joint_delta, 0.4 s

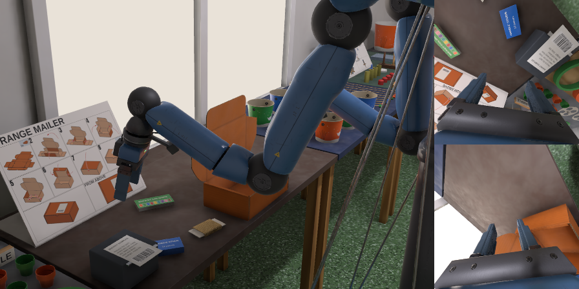R joints 5 -16 129 3 -80 -66, 441 -238 905, 55 -1 -84, -73 48 -48, 45. L joints 18 15 106 -2 -108 6, 529 373 938, 22 10 -97, -42 91 0, 84. Torso joints 696. Base. Camera -311 1190 1513, 53 -76 -37, -82 -58 1

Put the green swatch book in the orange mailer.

R502501498502501498500 L444523444472508634500 B500500500
